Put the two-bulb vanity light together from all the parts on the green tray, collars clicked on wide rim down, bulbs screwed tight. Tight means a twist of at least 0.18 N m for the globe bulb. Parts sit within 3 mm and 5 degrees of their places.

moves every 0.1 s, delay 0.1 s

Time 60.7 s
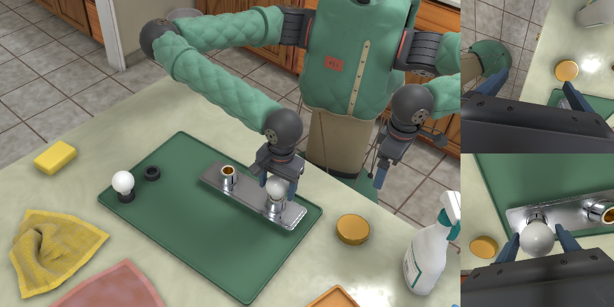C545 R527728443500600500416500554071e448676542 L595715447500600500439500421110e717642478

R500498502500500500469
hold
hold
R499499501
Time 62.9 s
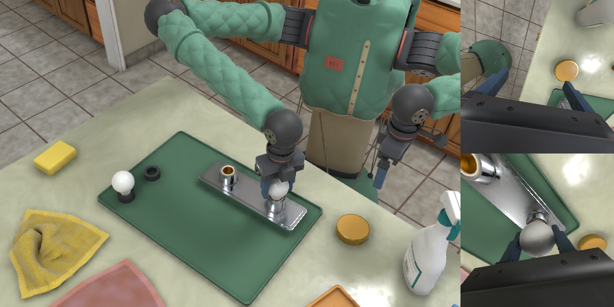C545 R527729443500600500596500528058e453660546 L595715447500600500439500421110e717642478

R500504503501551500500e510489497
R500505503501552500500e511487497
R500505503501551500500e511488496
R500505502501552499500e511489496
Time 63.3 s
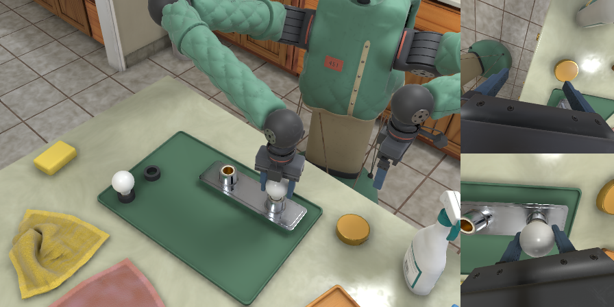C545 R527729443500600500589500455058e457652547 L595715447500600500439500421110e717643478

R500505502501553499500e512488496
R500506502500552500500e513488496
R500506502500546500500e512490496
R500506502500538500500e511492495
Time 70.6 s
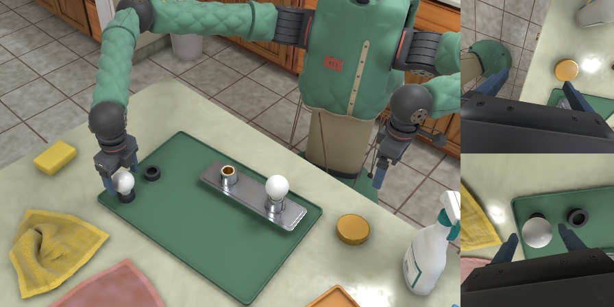C545 R426734455500600500552500586082e425679583 L595714447500600500439500421110e717643478

R502511501
R502504501
hold
hold
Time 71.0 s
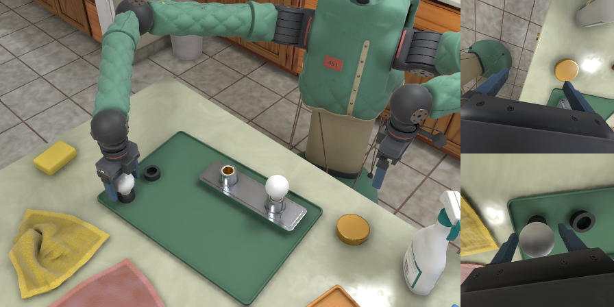C545 R426739455500600500552500586082e424681583 L595714447500600500439500421110e717642478

R501498501500500500460
R501498501500500500460
R501498500500500500462
hold
hold
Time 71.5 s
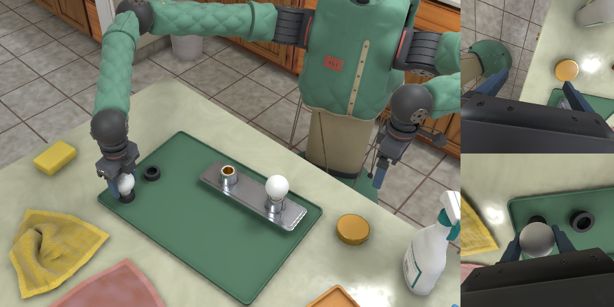C545 R426739455500600500552500586058e424681583 L595714447500600500439500421110e717642478

hold
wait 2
R501489501
R502479501
R504469501
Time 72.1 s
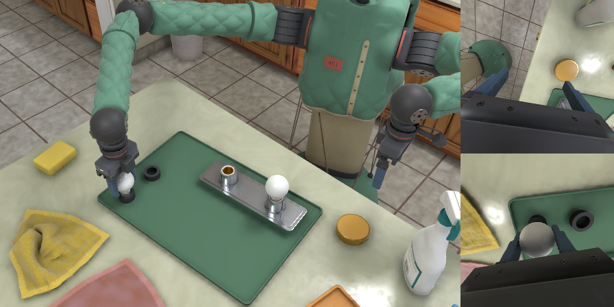C545 R426736455500600500552500586058e424680583 L595715447500600500439500421110e717642478

R507464502500499500500
R518468504500493500500
R530475505500485500500e506490493
R536485506500470500500e505493492
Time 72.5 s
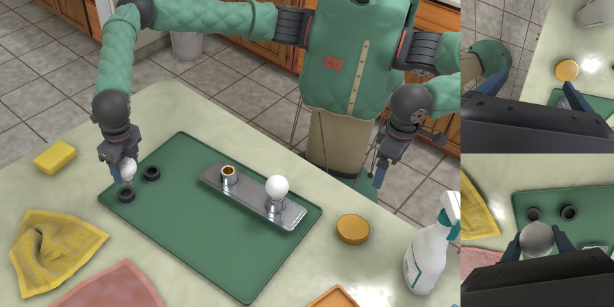C545 R431724456500600499545500589058e425676584 L595714447500600500439500421110e717642478

R537491506500457500500
R541495507500451500500
R545497508500450500500
R551497509500449500500e503503489
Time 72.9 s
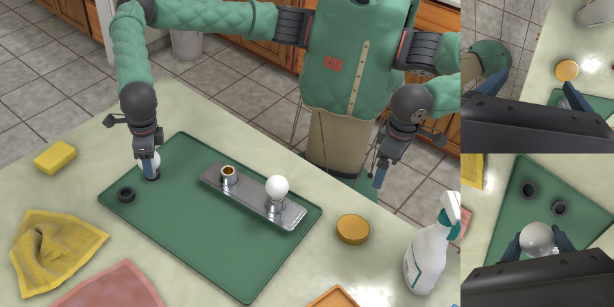C545 R448721459500600499485501599058e426674584 L595714447500600500439500421110e717643478

R552498510501450500500e504501488
R553498510501450500500e505502485
R553499509500450499500e505504483
R553499509500450499500e506504482
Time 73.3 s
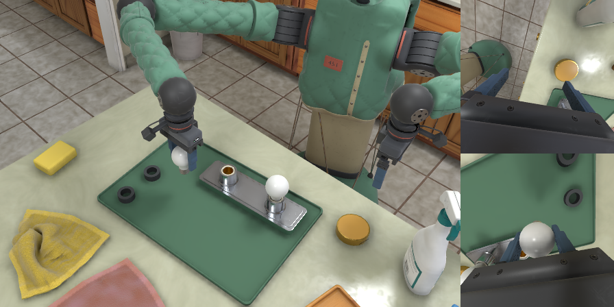C545 R469721462500600500421500562058e426675582 L595714447500600500439500421110e717643478

R551498509500451500500e507503480
R545499508500457500500e507504480
R539498507500464500500e507503482
R528499506500474500500e506503485
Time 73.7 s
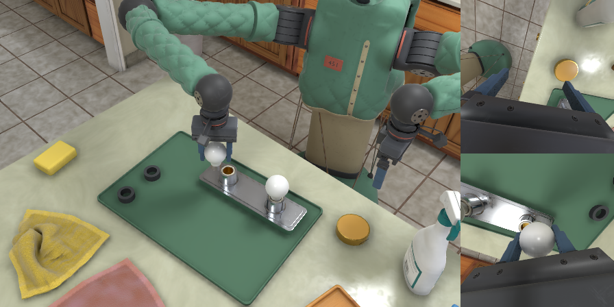C545 R490721465500600500400500500058e428675576 L595714447500600500439500421110e717642478

R518498504500483500500
R508498502500492499500
hold
hold
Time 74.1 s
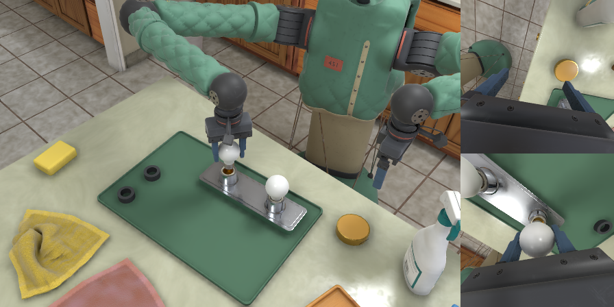C545 R496721466500600500402500478058e430675573 L595715447500600500439500421110e717643478

hold
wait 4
R499499502
hold
hold
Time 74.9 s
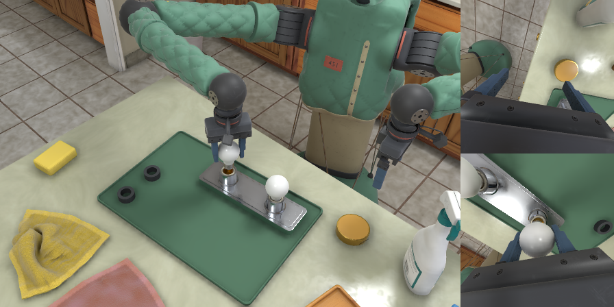C545 R496721466500600500402500478058e429676574 L595715447500600500439500421110e717643478

R501498501
R501501500
R501505500
R500509501
